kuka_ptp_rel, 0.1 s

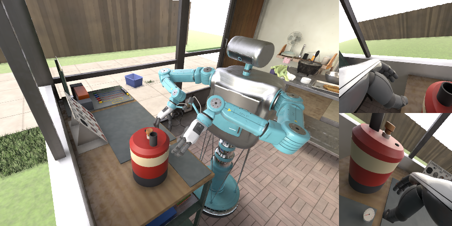R joints 74 66 -82 136 39 -83 97, 429 -249 196, 5 14 -99, 93 -36 0, 57, tips 15 11 125, 21 83 125, 4 83 125. L joints 95 21 -78 93 47 -83 113, 602 21 355, 27 -46 -85, -86 -51 0, 53, tips 15 -13 124, 21 -81 126, 4 -81 126. Torso joints 350. Base. Camera 980 342 832, -59 -59 -55, -73 69 5

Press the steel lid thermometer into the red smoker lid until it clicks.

R: PTP_REL {A1 -1.83, A2 -1.33, A3 -1.71, A4 -0.85, A5 -3.19, A6 0.93, A7 -1.84}
R: GRIP(57.5)
L: PTP_REL {A1 -1.25, A2 3.13, A3 0.18, A4 2.54, A5 -1.06, A6 0.19, A7 0.65}
L: GRIP(52.5)
